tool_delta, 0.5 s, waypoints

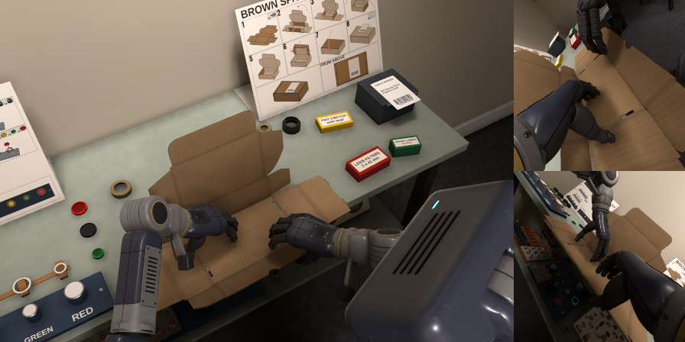R 44 919 565, -38 89 26, -81 -45 37, 47, tips 15 14 125, 21 76 126, 4 76 125, -12 77 122, -28 79 109. L -117 942 593, -4 100 9, -86 1 -50, 88, tips 15 5 124, 21 -98 125, 4 -98 125, -12 -99 122, -28 -98 106. Base. Camera 1758, -2 76 65, 100 2 0

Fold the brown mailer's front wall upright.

R481524499534503525483t499508499m500500500r500500500l500501500 L503501512499502499499t502496501i500501501m501495501r500500500l500499499 B500500500
